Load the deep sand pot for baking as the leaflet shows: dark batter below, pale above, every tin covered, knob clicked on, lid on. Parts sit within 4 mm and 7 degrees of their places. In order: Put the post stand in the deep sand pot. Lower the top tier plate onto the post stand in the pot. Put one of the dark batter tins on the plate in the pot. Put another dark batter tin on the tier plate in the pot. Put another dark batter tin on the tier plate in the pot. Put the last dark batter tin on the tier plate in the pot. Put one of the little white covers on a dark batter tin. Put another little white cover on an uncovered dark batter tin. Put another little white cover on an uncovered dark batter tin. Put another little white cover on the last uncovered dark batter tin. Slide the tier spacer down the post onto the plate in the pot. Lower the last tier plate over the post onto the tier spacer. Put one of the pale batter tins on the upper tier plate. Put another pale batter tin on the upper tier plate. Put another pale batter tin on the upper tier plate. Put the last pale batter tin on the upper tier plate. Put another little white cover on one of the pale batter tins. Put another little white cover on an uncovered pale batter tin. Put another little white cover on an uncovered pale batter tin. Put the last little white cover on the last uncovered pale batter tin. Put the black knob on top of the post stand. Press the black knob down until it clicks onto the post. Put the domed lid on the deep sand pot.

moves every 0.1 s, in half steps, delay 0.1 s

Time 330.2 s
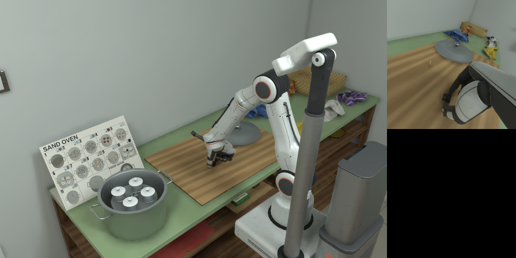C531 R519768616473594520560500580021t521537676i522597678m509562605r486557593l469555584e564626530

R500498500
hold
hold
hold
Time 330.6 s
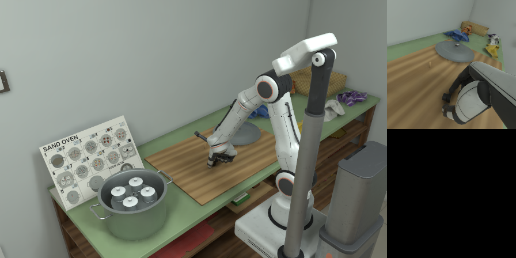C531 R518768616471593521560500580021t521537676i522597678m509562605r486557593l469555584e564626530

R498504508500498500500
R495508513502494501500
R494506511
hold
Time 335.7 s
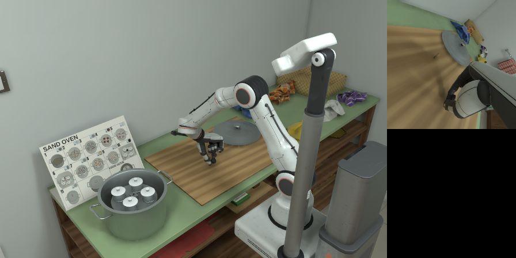C531 R515766619524596483558500581004t522550676i522587678m510564589r485561580l468559572e545641545

R495504504479500471500
R495504504481500472500
R495504504481498472500
R497504505481498472500
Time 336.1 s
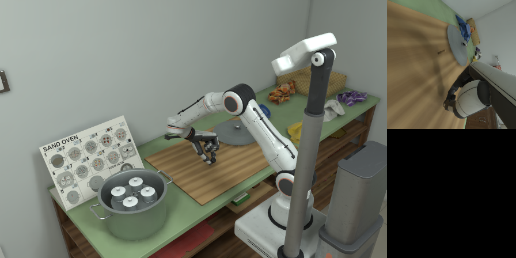C531 R515767619543585469558500581004t522550676i522587678m510564589r485561580l468559572e535653553

R497506505481500472500
R497506505481500472500
R497506505479500471500
R498506504481500472500
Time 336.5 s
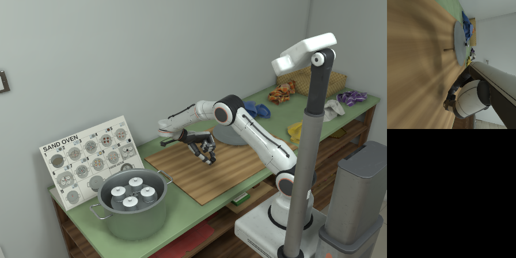C531 R515767619559569458558500582004t522550676i522587678m510564589r485561580l468559572e527669559

R502504501489500483500
hold
hold
Rt501507498i501494498
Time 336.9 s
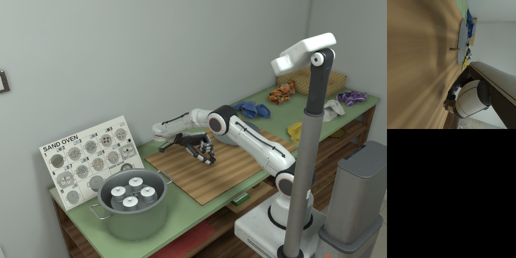C531 R515767619566559453558500581004t522550676i522587678m510564589r485561580l468559572e525676561

R502500501t500504499i500496499m499500501
R502504501m499500503r500499502l501499502
R503508499
R503510499m500499503r500499502l501499502
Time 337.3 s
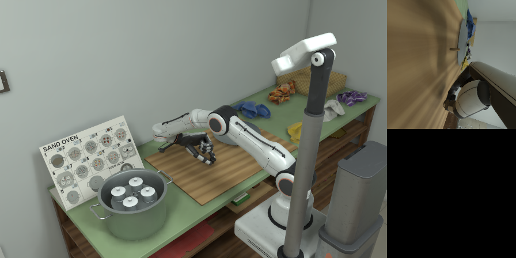C531 R515768619566559453558500582004t522550677i522588678m509563591r485560581l469558574e525677561

R501510498
R500508500
R502506501
R502504501
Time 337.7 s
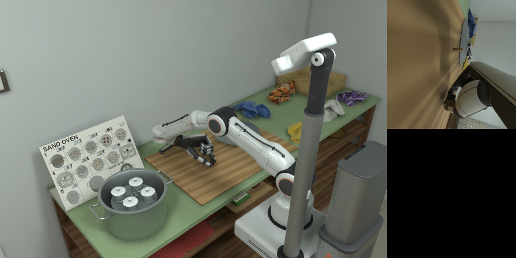C531 R514771619566559453558500582004t522550677i522588678m509562592r485560582l469558575e524678561

R503504499
R503506499
hold
R503498499t502505499i501495499r500500501l501500501
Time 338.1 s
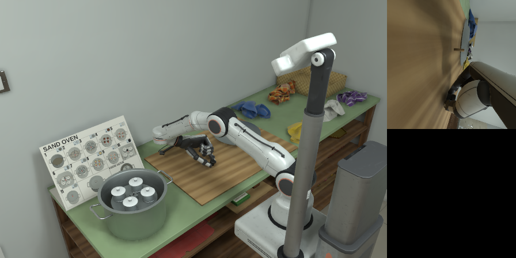C531 R515771619566559453558500582004t521550676i522588678m509562592r485560582l469558575e524679561

Ri501494499r500501500l501500500
Rm500501500
Rr500500499
Rt502506498m500501499r500500499l500501499
hold
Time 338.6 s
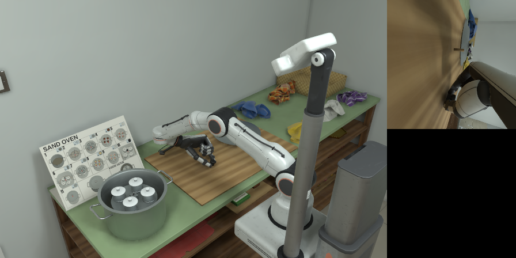C531 R515771619566559453558500582004t521550676i522588678m509563592r486560582l469558574e524678561

Rt501504499i500496499
Rt500501500i500499500l501499500
Rt500499500i500501500m500500501
Rt500498500i500501500l500499501
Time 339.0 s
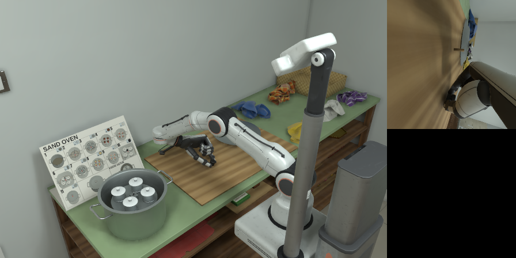C531 R515771619566559453558500582005t521549677i522588678m509563591r486560582l469558574e524678561

Rt500498500i500502500
Rt500498500i500503500
Rt500492500i499507500m500499502r500499502l501500502
Rt500489500i499512500m500500503
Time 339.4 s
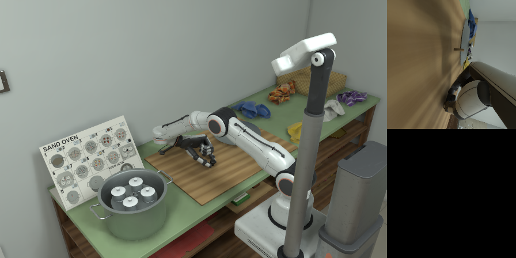C531 R515771619566559453558500582011t521545677i522592678m509563593r486560582l469557575e524678561

Ri499512500m500497506r500496505l501500502
Ri500504500m500497507r500496506l500500502
Ri500497500m500498506l500499502
Rr500500503l500500502
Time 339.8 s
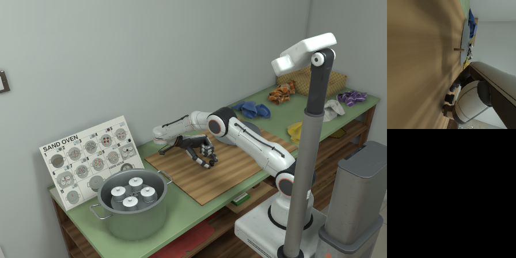C531 R515771619566559453558500582022t521536677i521600678m509560601r486555589l469557578e524678561

Ri500497500m500501503r500500503l501500502
Rr500501502l501500502
Rm499501502r500501502l500500502
Rm499501502r500501502l500500502
Rr500501502l500500502
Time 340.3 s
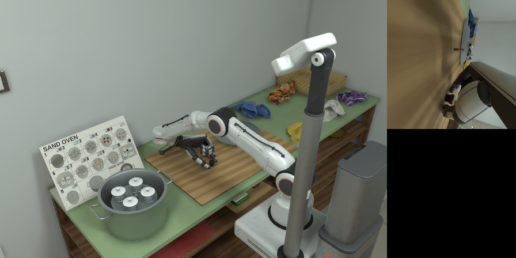C531 R515771619566559453558500582022t521536677i521598678m509561604r486557593l469557582e524678561

Rm500501502l501500502
R501492498l501499502
R503484499501500503500
R504478497509498514500
R506478497516498525500l500499501
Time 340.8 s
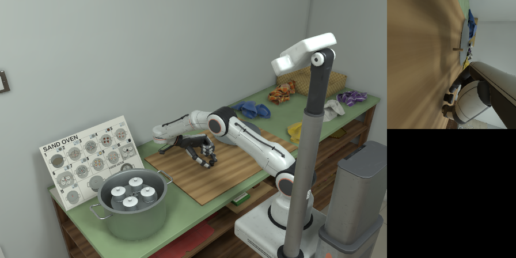C531 R515770619565561454558500582022t521536677i521598678m509561605r486557594l470556584e526673560

R507476495520498531500
R508478493520498531500
R506478492520498531500
R506478494520498531500
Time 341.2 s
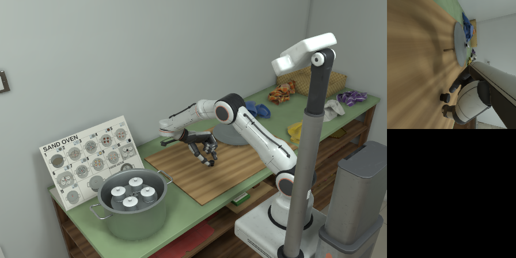C531 R515766619551579465556501583022t521536677i521598678m509561605r486557594l469555585e535654553

R507478495520498531500
R510480494520498531500
R510480494520498531500
R508482493520498531500
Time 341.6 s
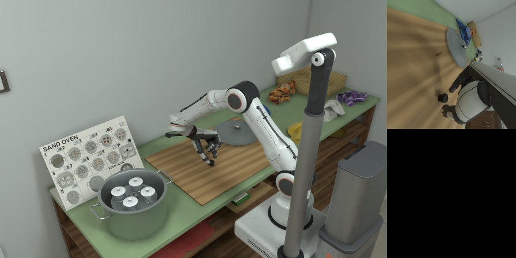C531 R515763619532592478555501584022t521536677i521598678m509561605r486557594l469555585e546640544

R508482493520498531500
R510482494521498529500
R510482494519498528500
R508486493517498527500
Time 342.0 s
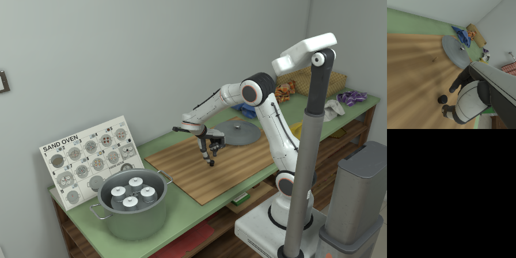C531 R516760618510599494553500585022t521536677i521598678m509561605r486557594l469555585e557630535

R506490494511500517500
hold
R500498500500500500500
hold
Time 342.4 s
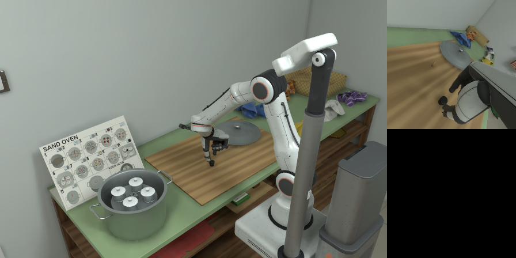C531 R516758618500600500553500585022t521536677i521598678m509561605r486557594l469555585e560628532

R503504499498498499500
R504516500498490499500
R504530502500484500500
R504540500500488500500
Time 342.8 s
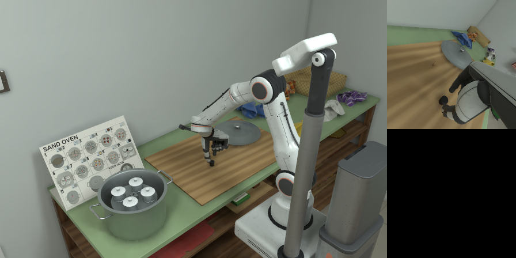C531 R516761618501600499548500588022t521536677i521598678m509561605r486557594l469555585e560628533

R503544499
R503534499
R503520499
hold
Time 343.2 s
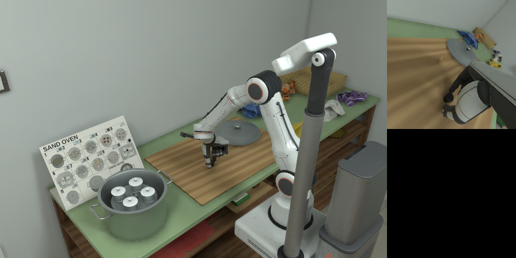C531 R516769618501600499545500589022t521536677i521598678m509561605r486557594l469555585e557630536

R501502498
hold
Rt501503500i500496500
Rt500505500i500494500
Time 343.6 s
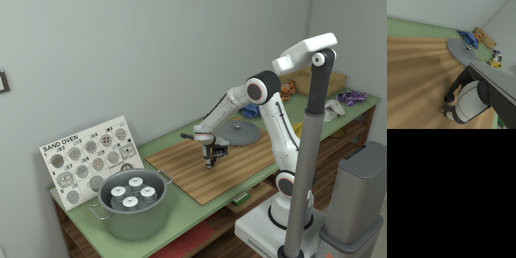C531 R516770618501600500545500589021t521537677i521598678m509561605r486557594l469555585e557630536

hold
Rt500504500i500493499
Rt500504500i500493500
Rt500504500i500493500
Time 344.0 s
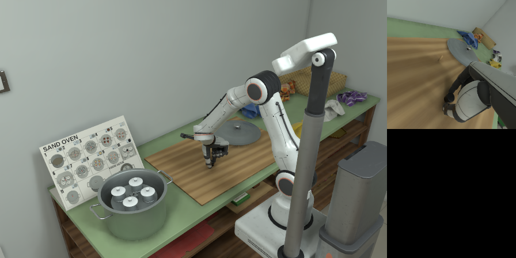C531 R516770619501600500545500589013t521542677i521592678m509561605r486557594l469555585e557630536

Rt500504500i501493500
Rt500504500i501491499
Rt500501500i501494499
Rt500505498i501491497m500500498r500500498l501501498
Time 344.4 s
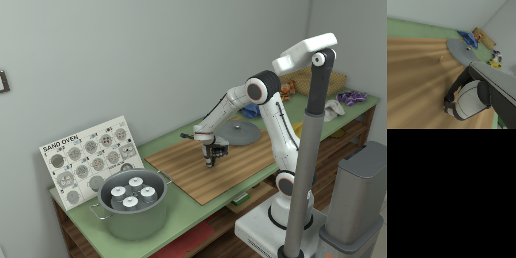C531 R516769619501600500545500589009t521545677i521589679m509562605r486557594l469555585e557630536

Rt501510497i502488496m500499495r500500496l501501496
Rt501512496i502489496r500500496
Rm500500495r500500496l501501496
Rt501512497m500500495r500500496l501501496
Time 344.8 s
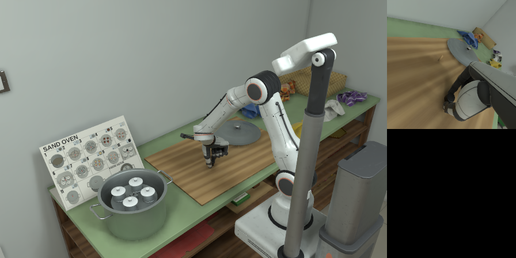C531 R516770618501600500545500589007t521545676i522586678m509561601r486557590l470556581e557630536

Rr500500496
Rm500500496r500501496l500501497
Rt501511497m500500496r500501496l500501497
R503496499
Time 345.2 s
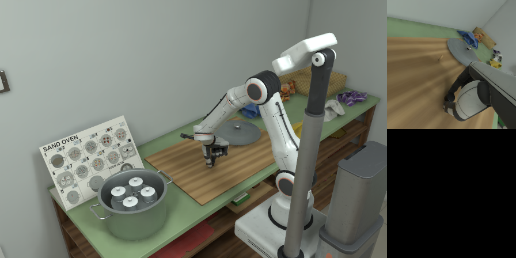C531 R516770618501600500545500589007t521546676i522586678m509562596r486557585l470558576e557630536

R503472499m500500496r499501496l500501497
R499444497
R490420485t502511497i501490498m500501497r499502498l500501498
R475412471500496500500
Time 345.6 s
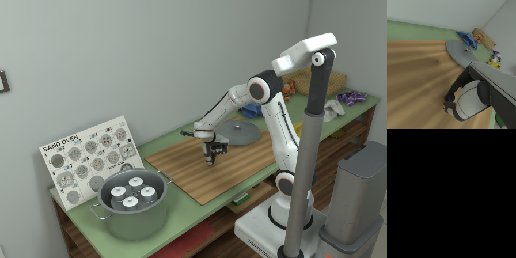C531 R516762618501600500545500589007t521546676i522586678m509562591r486558581l469559573e561627531

R458422451500488500500m500502498r500502499
R443436436500480500500
R435448427498474499500
R434454424497470501500
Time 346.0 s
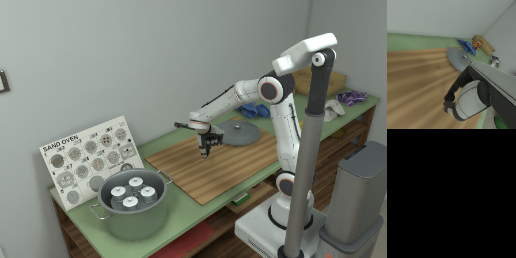C531 R506746607500600501536499593008t522546676i522587678m509564589r486560580l469559572e567623521

R434458424497468501500
R434460424497468501500
R430460422497466501500
R432460423497464501500
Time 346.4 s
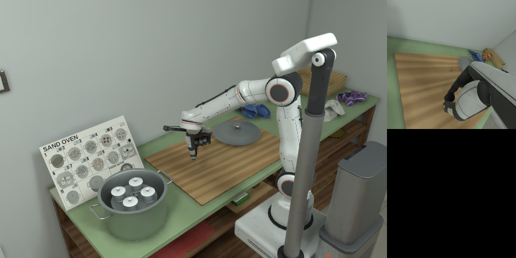C531 R491737591501600501513499599008t522546676i522587678m509564589r486560580l469559572e571621514

R432464423497464501500
R430468422496464503500
R430472422496464503500
R429472421498462504500
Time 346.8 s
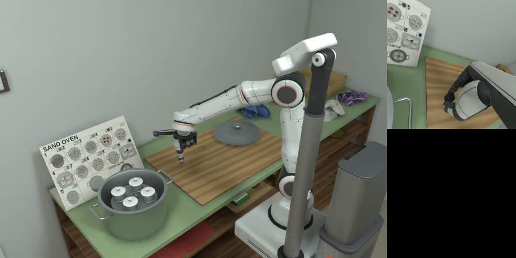C531 R476730574501600501486500599008t522546676i522587678m509564589r486560580l469559572e573621511

R429478421499464502500
R428482419497464501500
R426488418496464503500
R426492418496466503500
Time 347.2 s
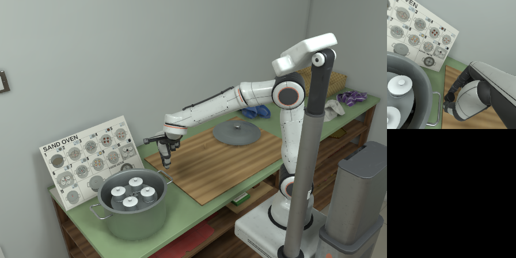C531 R460726557501600501461500592008t522546676i522587678m509564589r486560580l469559572e570621509

R428496419498468504500
R426496418498468504500
R429500420497472501500
R434506424497476501500
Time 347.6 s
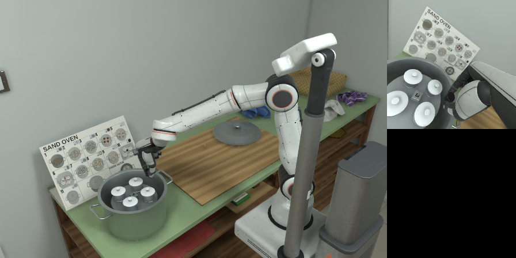C531 R444725540501600501441500580008t522546676i522587678m509564589r486560580l469559572e562623508

R448518441498484504500
R468524463498492504500
R485518481
hold
